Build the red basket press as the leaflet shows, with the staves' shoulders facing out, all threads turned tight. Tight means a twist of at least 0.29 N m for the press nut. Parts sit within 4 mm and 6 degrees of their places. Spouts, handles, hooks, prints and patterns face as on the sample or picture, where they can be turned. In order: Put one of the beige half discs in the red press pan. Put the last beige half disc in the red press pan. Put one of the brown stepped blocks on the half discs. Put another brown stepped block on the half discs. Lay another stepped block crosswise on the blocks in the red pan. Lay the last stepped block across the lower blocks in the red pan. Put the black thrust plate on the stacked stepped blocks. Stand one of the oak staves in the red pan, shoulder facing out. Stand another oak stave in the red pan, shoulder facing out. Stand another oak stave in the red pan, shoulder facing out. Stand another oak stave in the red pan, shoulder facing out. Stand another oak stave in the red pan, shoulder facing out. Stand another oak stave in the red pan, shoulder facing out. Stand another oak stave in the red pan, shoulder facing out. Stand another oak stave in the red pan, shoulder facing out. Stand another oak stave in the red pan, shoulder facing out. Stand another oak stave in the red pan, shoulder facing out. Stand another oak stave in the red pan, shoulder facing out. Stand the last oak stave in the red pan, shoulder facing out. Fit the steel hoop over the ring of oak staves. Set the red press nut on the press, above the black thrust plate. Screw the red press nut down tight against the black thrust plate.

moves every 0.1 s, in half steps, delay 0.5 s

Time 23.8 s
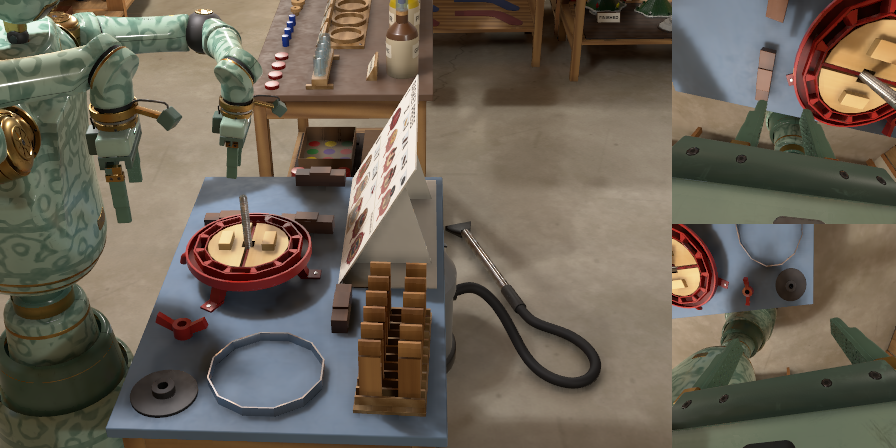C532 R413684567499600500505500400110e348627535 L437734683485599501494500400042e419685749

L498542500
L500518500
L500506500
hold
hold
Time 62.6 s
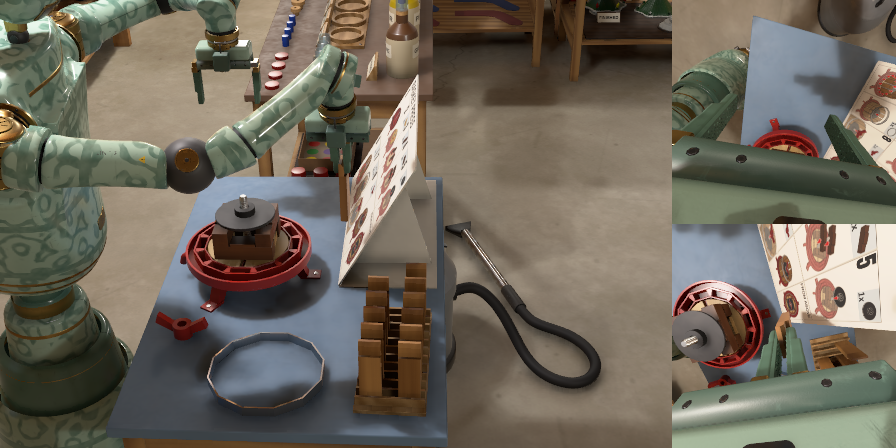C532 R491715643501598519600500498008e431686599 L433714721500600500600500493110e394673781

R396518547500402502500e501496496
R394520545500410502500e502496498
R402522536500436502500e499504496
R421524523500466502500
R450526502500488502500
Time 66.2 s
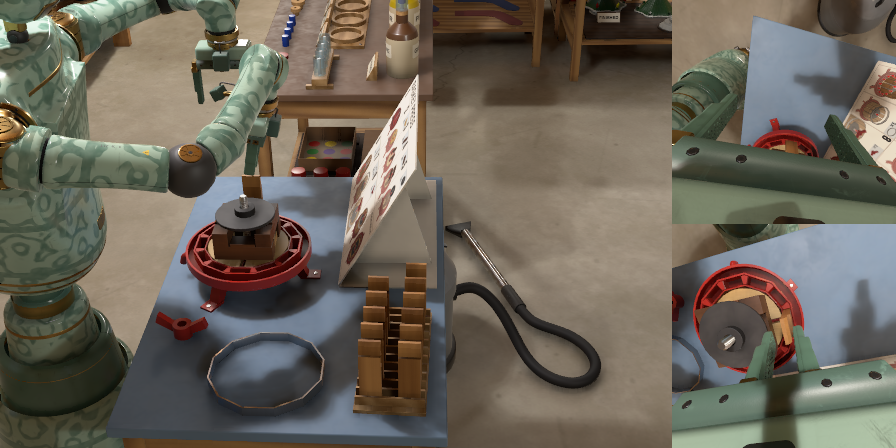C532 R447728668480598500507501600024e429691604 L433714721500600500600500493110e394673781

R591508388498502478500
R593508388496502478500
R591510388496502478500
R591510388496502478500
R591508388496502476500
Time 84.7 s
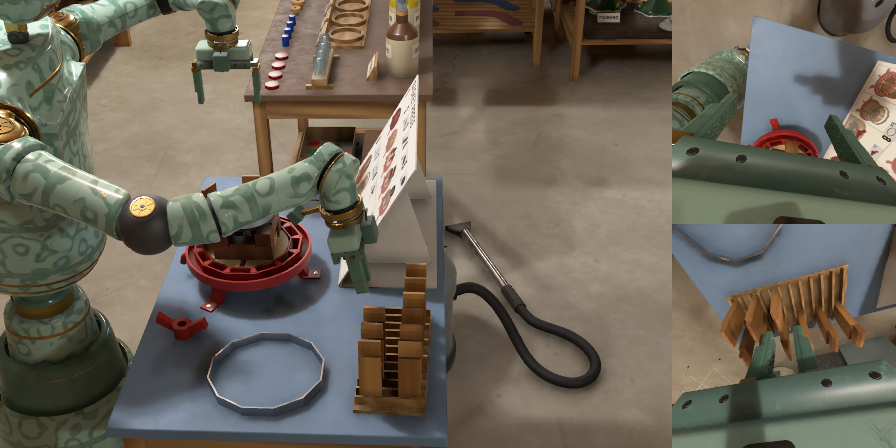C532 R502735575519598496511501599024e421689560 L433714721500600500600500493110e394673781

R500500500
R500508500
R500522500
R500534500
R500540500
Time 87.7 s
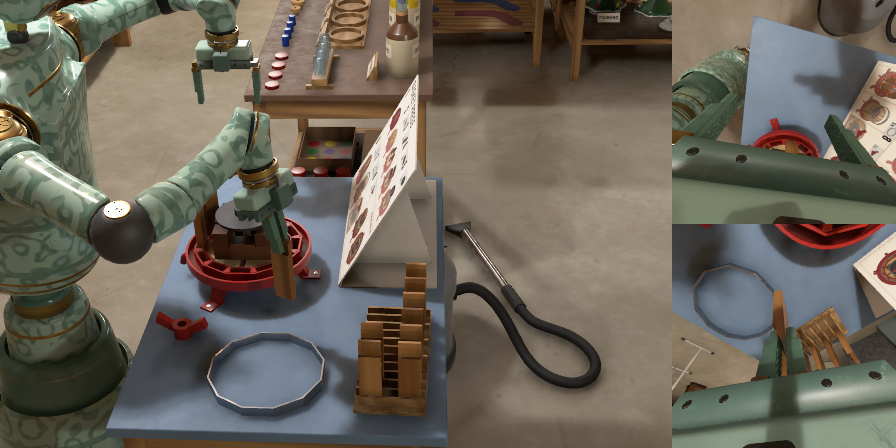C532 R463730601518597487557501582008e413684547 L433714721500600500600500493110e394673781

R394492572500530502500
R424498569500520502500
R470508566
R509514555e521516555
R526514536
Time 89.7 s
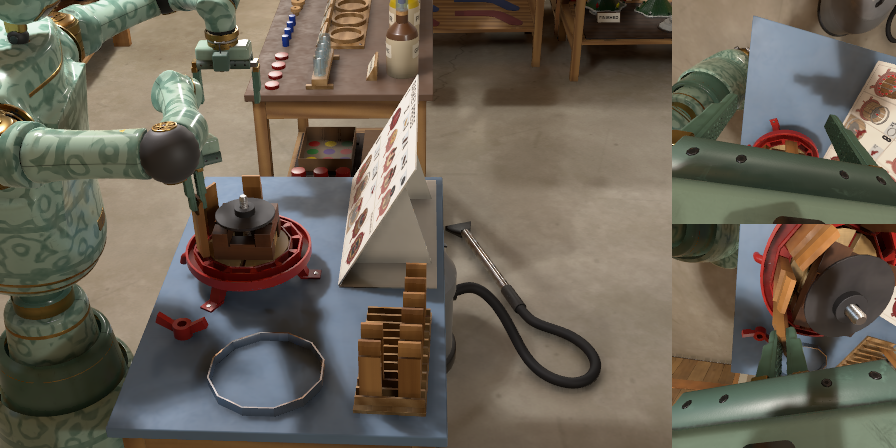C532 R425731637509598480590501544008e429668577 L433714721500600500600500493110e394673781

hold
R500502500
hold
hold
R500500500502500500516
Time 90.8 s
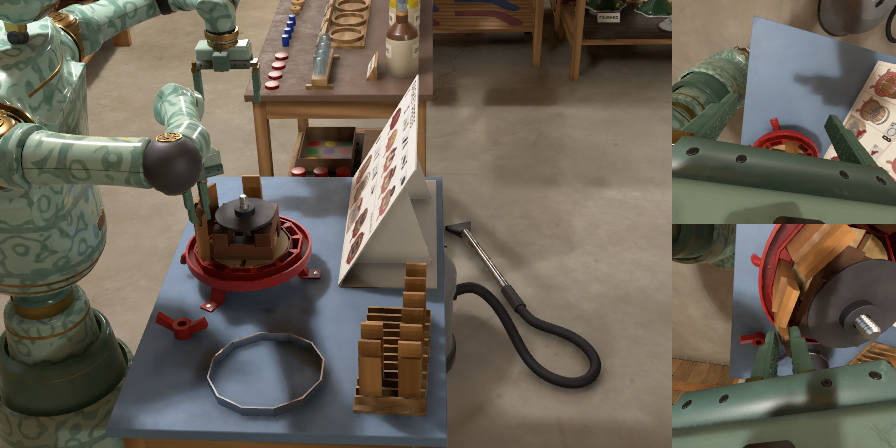C532 R425737637508598480590501544024e429673577 L433714721500600500600500493110e394673781

R505460493
R528478471500496500500
R556494446500492500500e482522440
R581506422500478500500e473544419
R595508408500466500500e464552415
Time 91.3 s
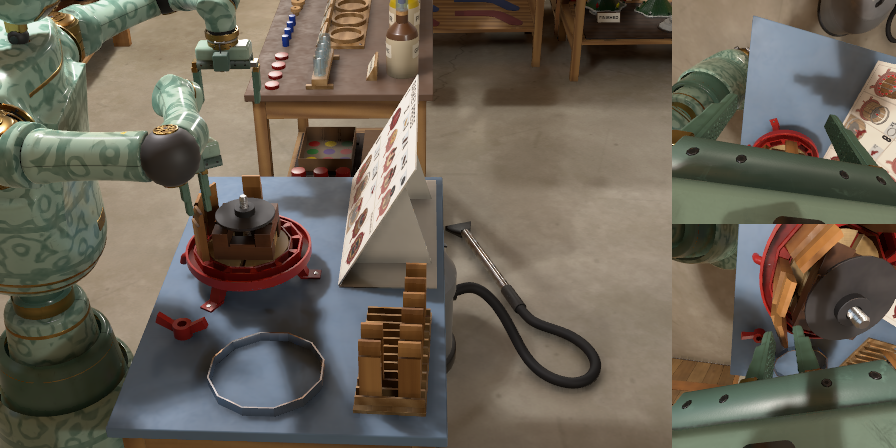C532 R425732637509598481590501544024e429669577 L433714721500600500600500493110e394673781

R600508403500458498500e458556418
R602506403500456498500
R603508400498456498500
R603508400498456498500
R604508402500454498500
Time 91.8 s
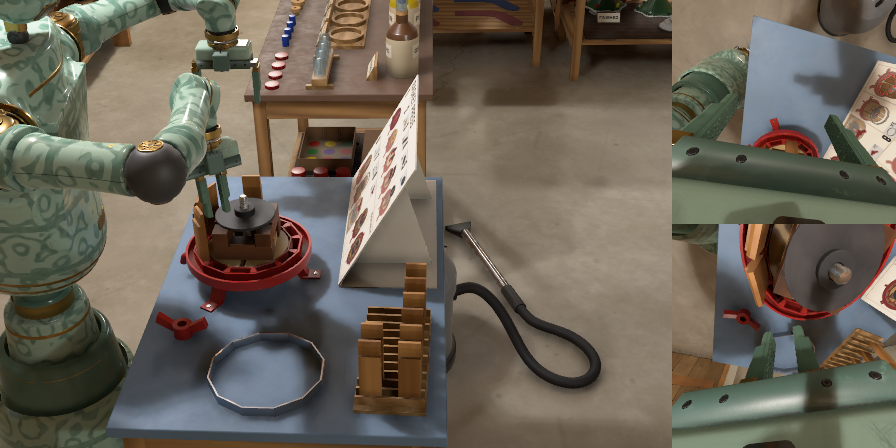C532 R438728625510598482585501553024e425670566 L433714721500600500600500493110e394673781

R602506403499454496500
R601506401499454496500
R602508403499454496500
R604508404500456498500
R602508406500460498500
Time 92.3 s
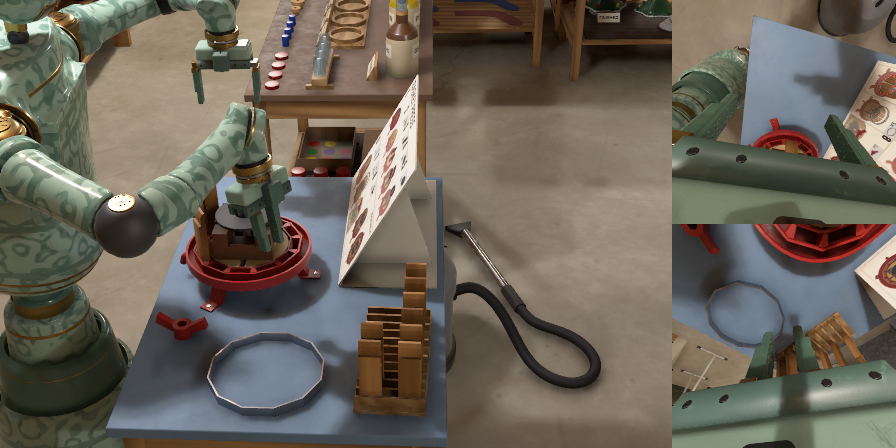C532 R464731600515598487558502581024e415683549 L433714721500600500600500493110e394673781

R588512417499472496500
R570516434499484496500
R544524460497492496500
R524528484
R508520497
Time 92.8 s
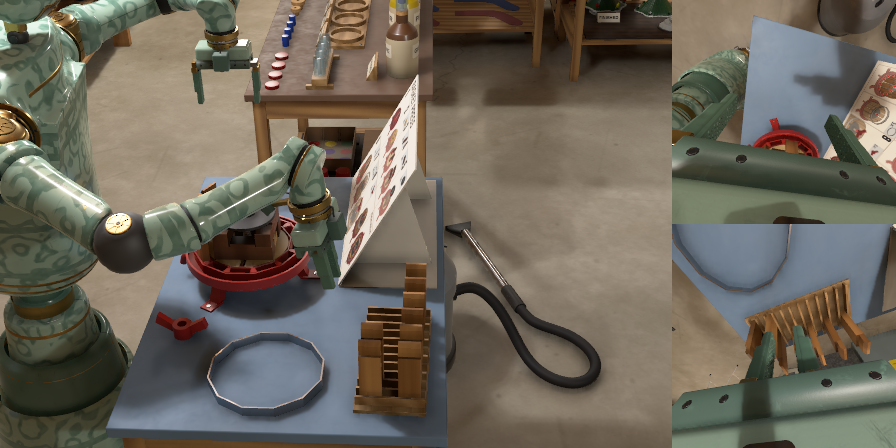C532 R490733574518598494522502598024e413690549 L433714721500600500600500493110e394673781

R502506500
hold
hold
hold
hold
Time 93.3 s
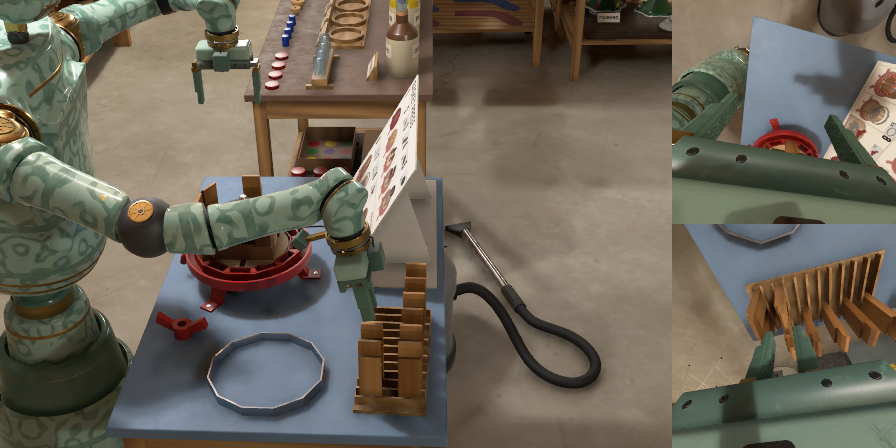C532 R503739562519598496511502599024e420690559 L433714721500600500600500493110e394673781

R498514502
R499530504
R500540502
R500540500
R500532500
R498522500
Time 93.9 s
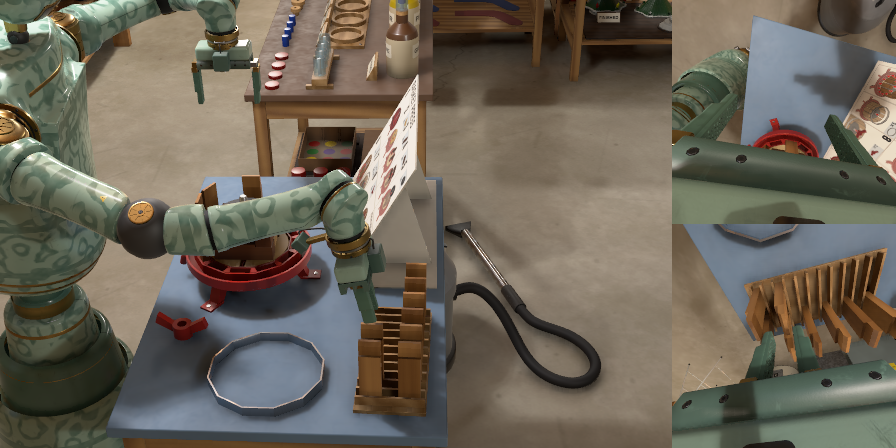C532 R503739562520598496511502599024e420690559 L433714721500600500600500493110e394673781

R498510500
R500504500500500500476
R500500500
hold
hold
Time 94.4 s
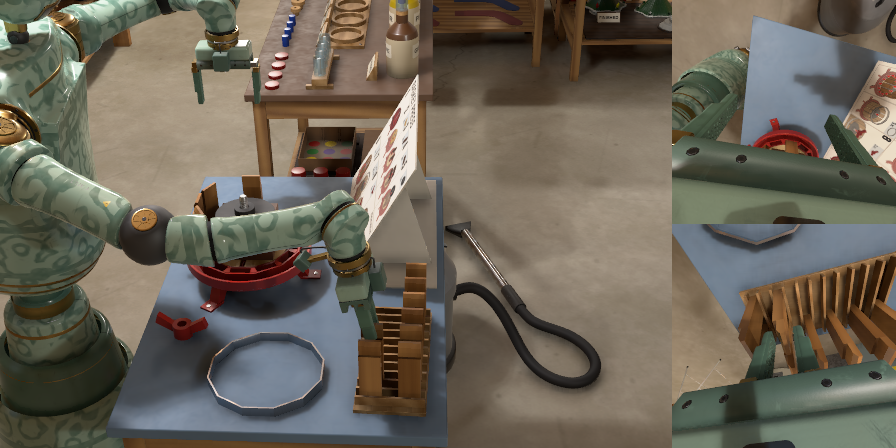C532 R503748562519598496511502599024e420694560 L433714721500600500600500493110e394673781

R498496500
R498478500
R498460500
R498452500
R494456503
R479468518502502500500
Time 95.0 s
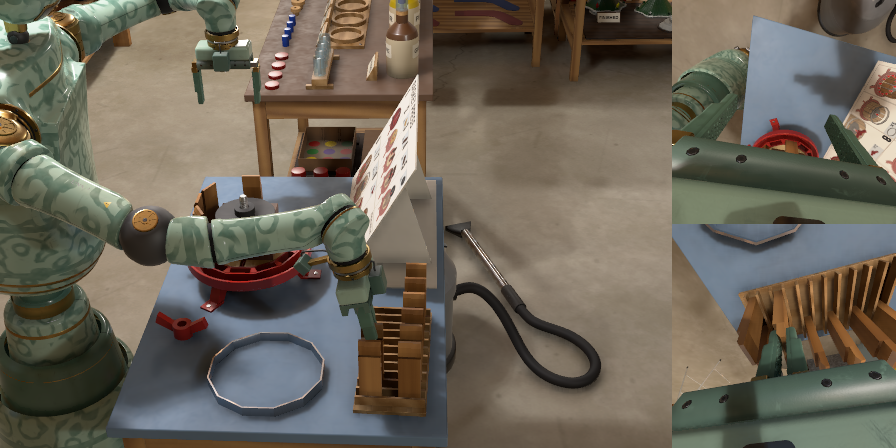C532 R503750562519598496511502599008e420695561 L433714721500600500600500493110e394673781

R456476540502504500500
R429482560500512500500e461506446
R409482575500518502500
R398482585500520502500
R399482587502520502500
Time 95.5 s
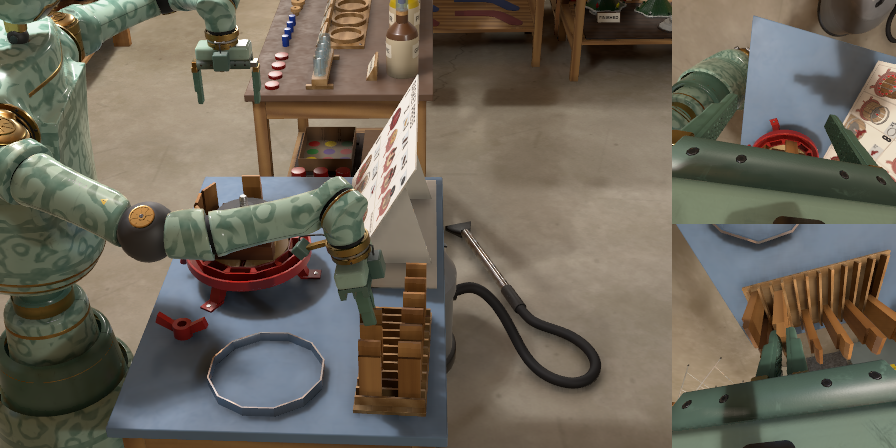C532 R503741563520598496511502599008e420692559 L433714721500600500600500493110e394673781

R399482587503522504500
R398482585503522504500
R399482587500522502500
R399482587500522502500
R399482587500522502500
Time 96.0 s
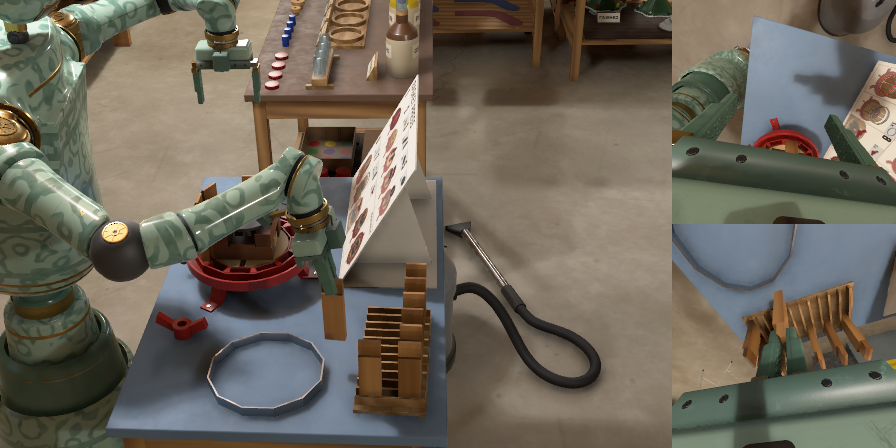C532 R485736578521598493522502598008e411692547 L433714721500600500600500493110e394673781

R398482585501522504500
R400482585501522504500
R404482584500520502500
R419490576500514502500
R441498564
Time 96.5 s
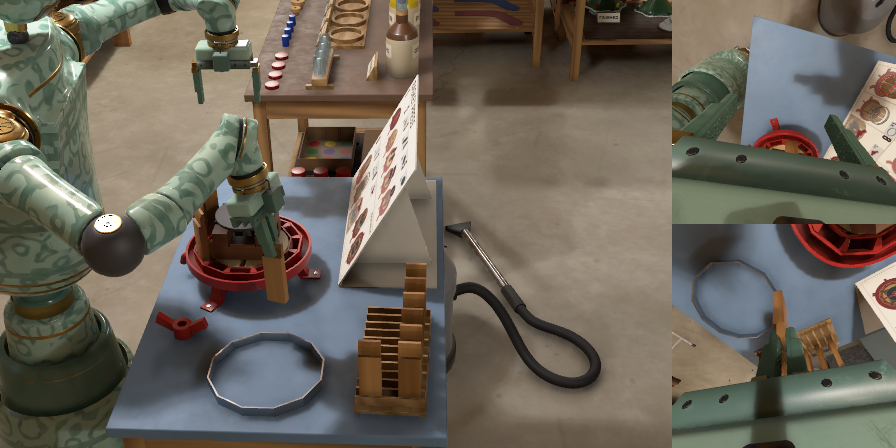C532 R460731600520598490540501591008e411687545 L433714721500600500600500493110e394673781

R471508547
R493516532
R501512516
hold
hold
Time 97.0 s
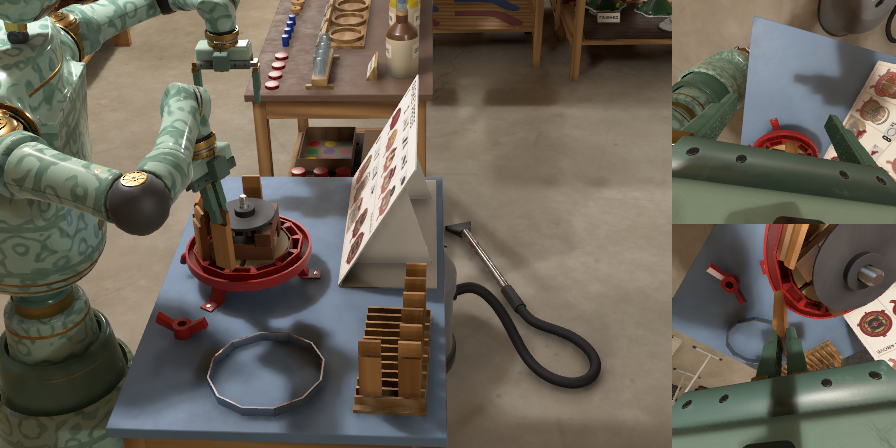C532 R438727620518598487555501584008e420676556 L433714721500600500600500493110e394673781

hold
R500508498
R498516498
R498520498
R498520500
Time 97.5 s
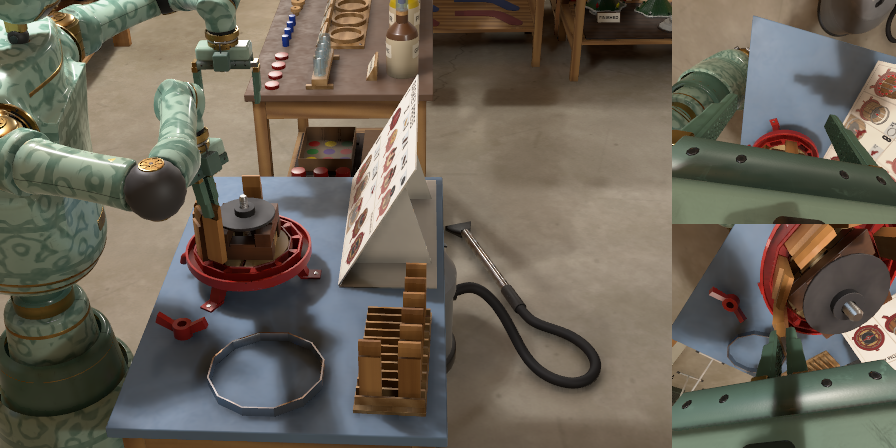C532 R433729629517598487556501583008e424676563 L433714721500600500600500493110e394673781

R500522500
R500524500
R500520500
R500514500
hold
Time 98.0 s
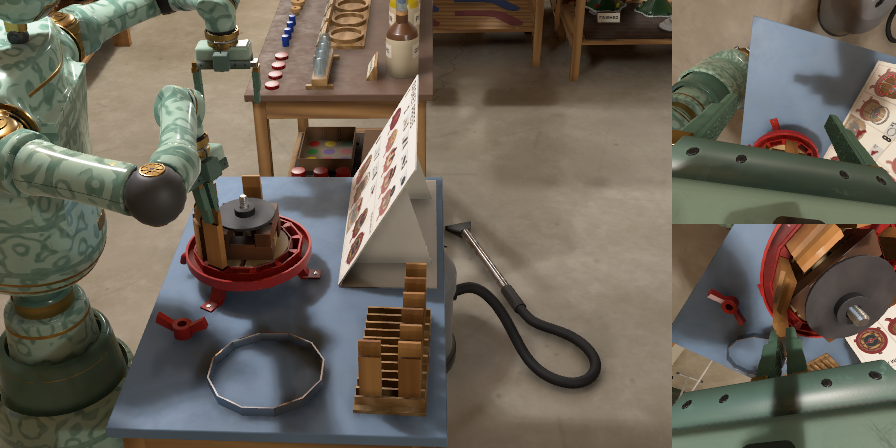C532 R432733628517598487556501583008e424678563 L433714721500600500600500493110e394673781

hold
hold
R500502500500500500516
R500500500
hold
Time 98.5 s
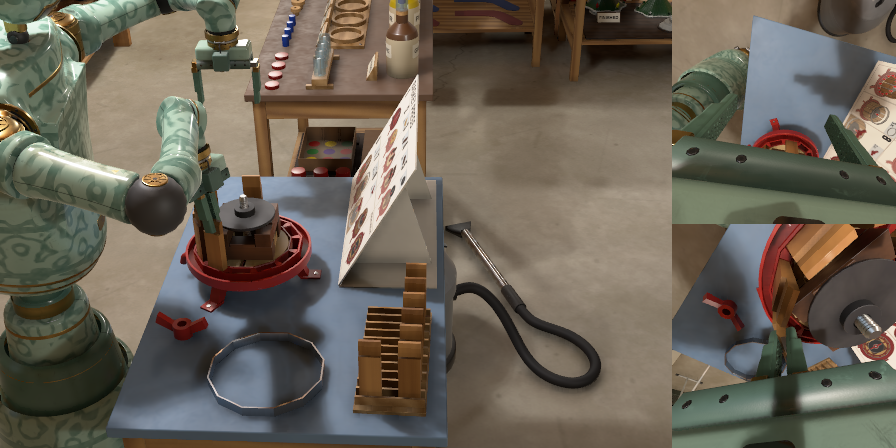C532 R432737629517598487556501583008e423683563 L433714721500600500600500493110e394673781

R498494500
R498476498e500488498
R498456498e502474498
R500452498e501466496
R505460495
R524476474500498500500
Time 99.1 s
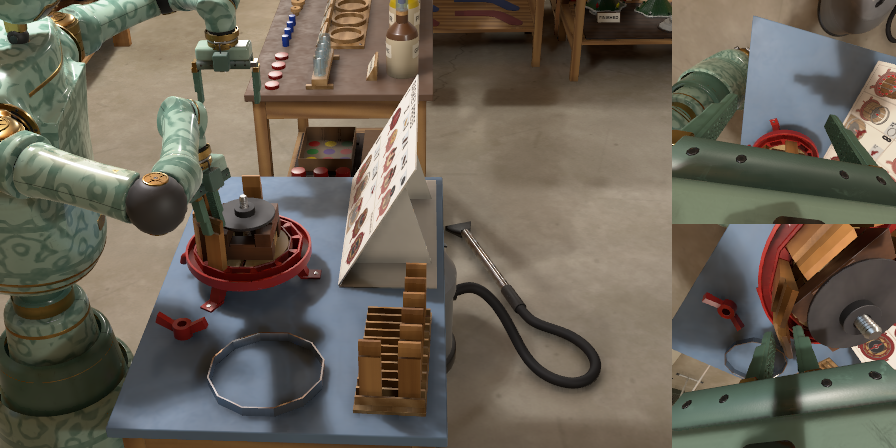C532 R433738629517598487556502583024e424682563 L433714721500600500600500493110e394673781

R544492448500496500500
R566504422500490500500
R582508408500484500500
R591508400500480498500
R591508398500478498500
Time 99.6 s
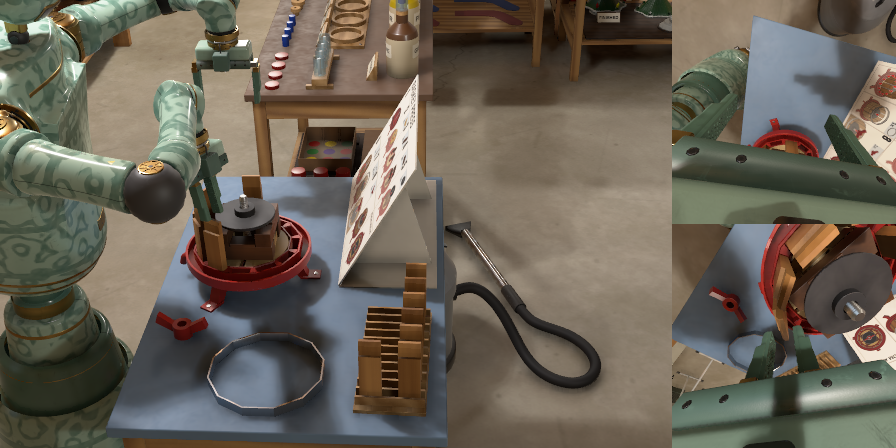C532 R433729628517598487556501583024e424676563 L433714721500600500600500493110e394673781

R591508398500478498500
R591508398500478498500
R593506398500478498500
R593506398500478498500
R591508398500478498500
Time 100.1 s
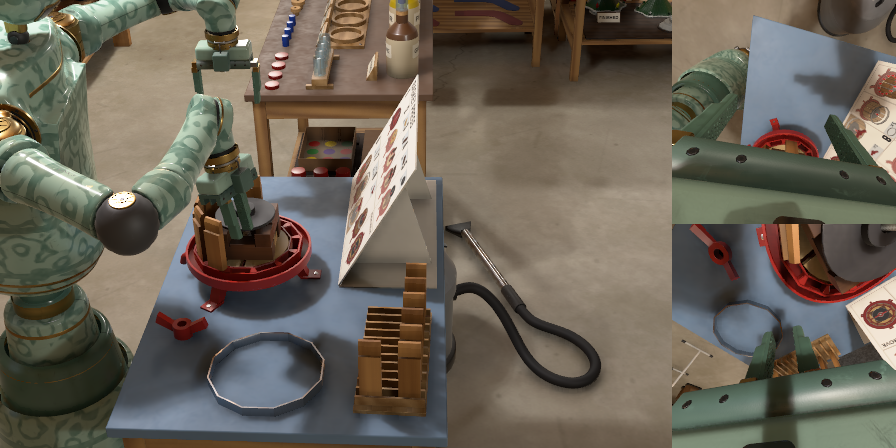C532 R450729609517598489547501588024e414683548 L433714721500600500600500493110e394673781

R591508400499478496500
R593508400497480496500
R592506404497480496500
R580510416500486498500
R562518433500492498500
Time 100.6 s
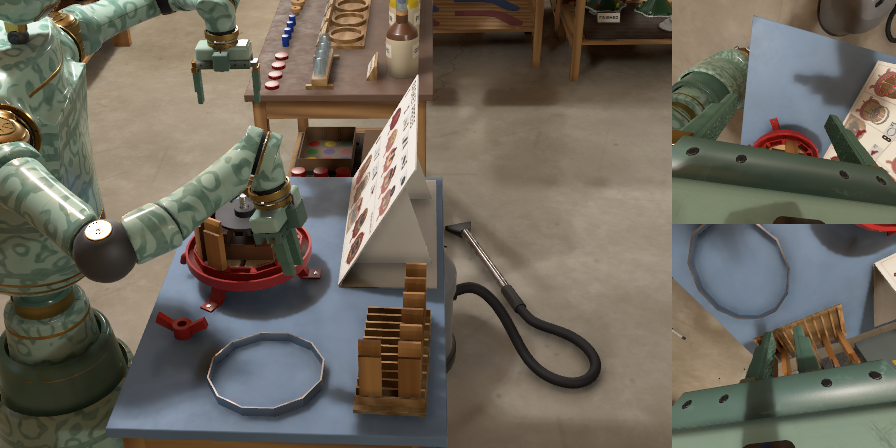C532 R474731582518598493529501596024e408689542 L433714721500600500600500493110e394673781

R538526459
R519528483
R508518497
hold
hold
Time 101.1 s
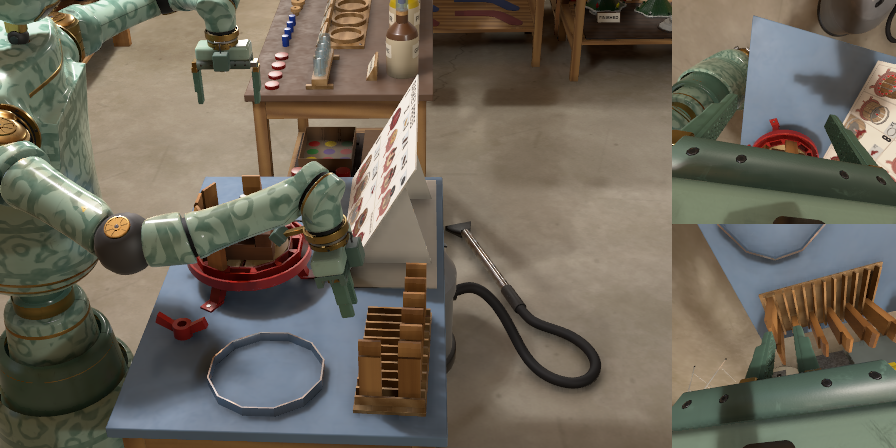C532 R496734557518598497512501599024e415690550 L433714721500600500600500493110e394673781

hold
hold
hold
hold
hold
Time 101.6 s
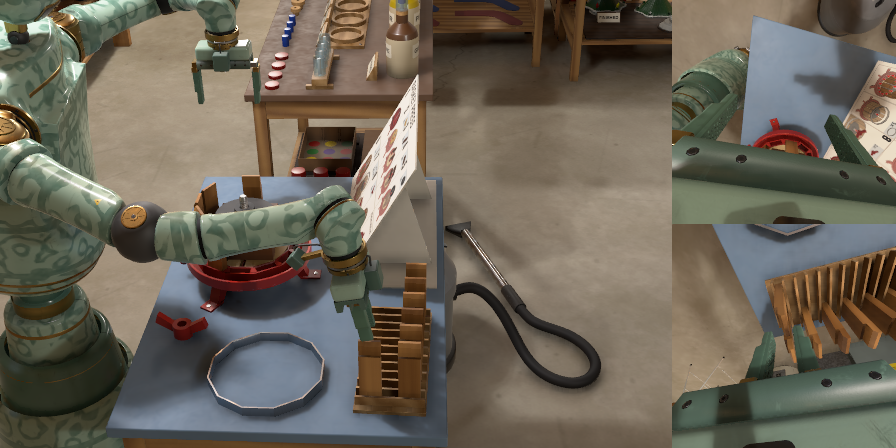C532 R501739551519598497511501599024e418690556 L433714721500600500600500493110e394673781

hold
hold
hold
R500514500
R500528500
R500540500
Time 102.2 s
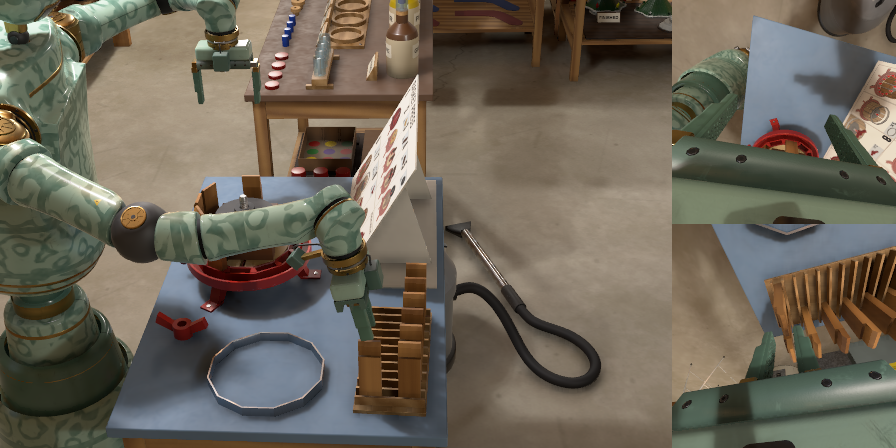C532 R501739551519598496511502599024e418690556 L433714721500600500600500493110e394673781

R500540502
R498532502
R498520498
R500510498
R500504500500500500476
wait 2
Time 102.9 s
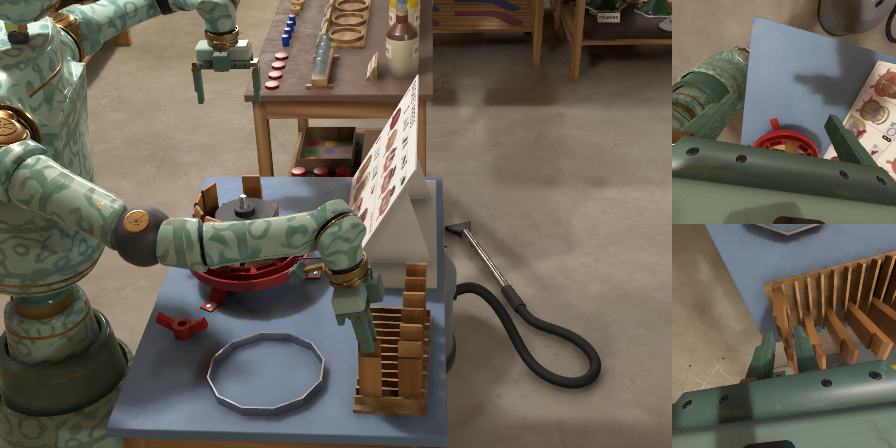C532 R502746552519598497511501599024e418693557 L433714721500600500600500493110e394673781

hold
R498494500
R498476500
R496452503
R490424514500506500500
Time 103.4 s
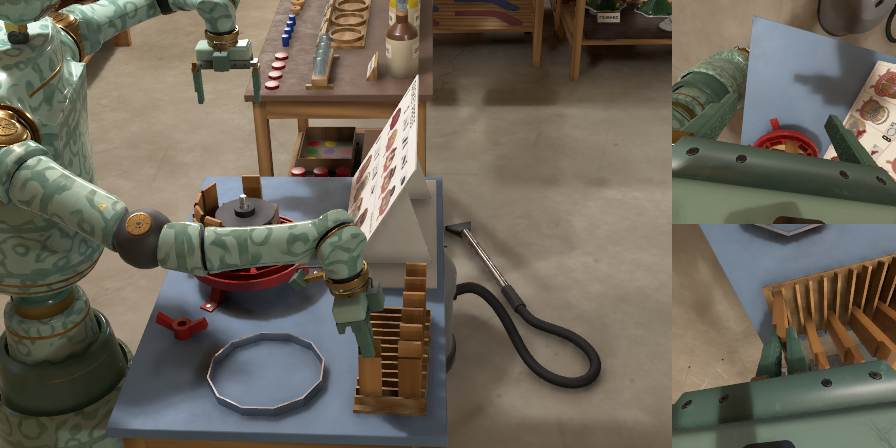C532 R502750552519598496511502599008e419694558 L433714721500600500600500493110e394673781

R482406529500512500500
R468404554500528500500
R456412576502548500500
R442434594502564502500e494470485
R436452608503572504500
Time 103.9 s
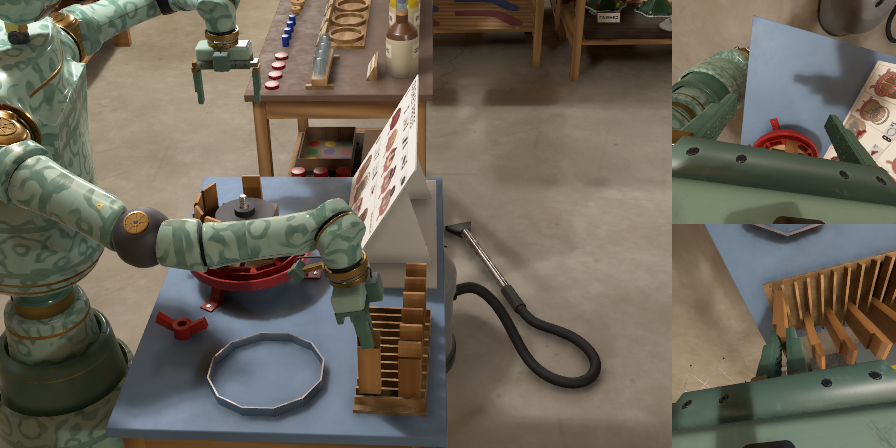C532 R501743552520598496511502599008e418693557 L433714721500600500600500493110e394673781

R431464612503578504500
R432468616503578504500
R432468616500578502500
R431466614500578502500
R429466615500580502500
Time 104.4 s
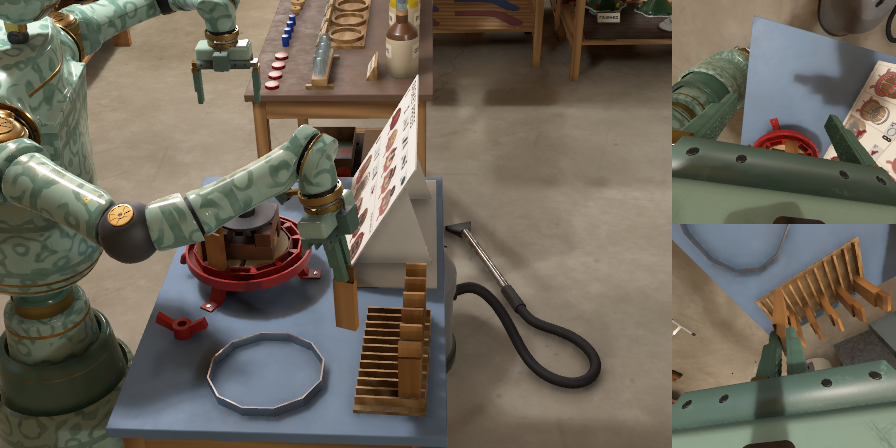C532 R491722570518598489547501588008e415686550 L433714721500600500600500493110e394673781

R430466617503580504500
R430466617503580504500
R430466619500578502500
R430466619500578502500
R430464619500580502500
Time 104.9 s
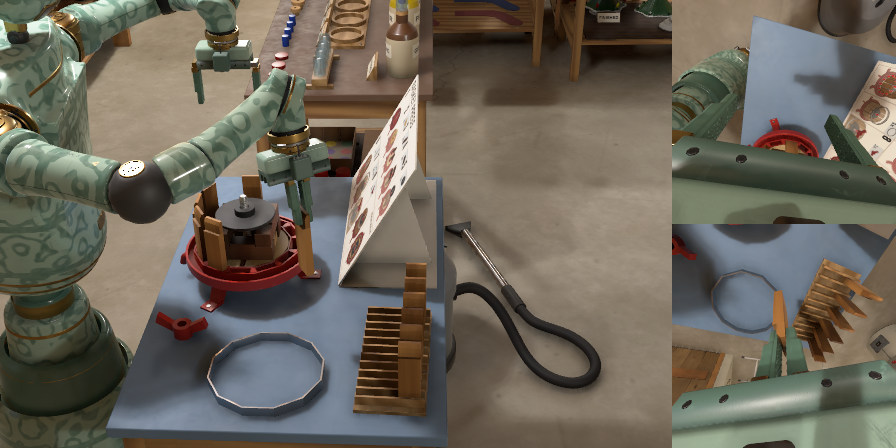C532 R475714599508598480593500538008e420673556 L433714721500600500600500493110e394673781

R432464618500580502500
R432464618500578500500
R432466618502576500500e493464580
R434468616502572500500e515524566
R437474611502558502500e529566566
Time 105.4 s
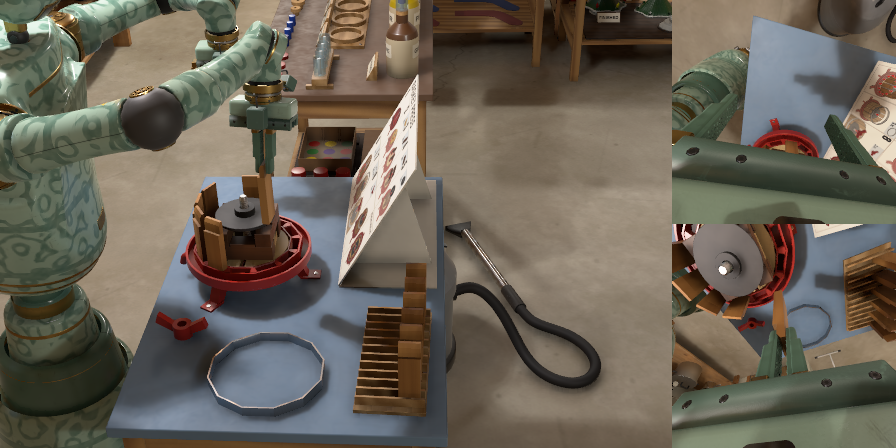C532 R457705628494598479595500469008e425652575 L433714721500600500600500493110e394673781

R442484605500542502500e524572575
R453514585500524502500e515558566
R467548558e511556541
R487586520
R504610489
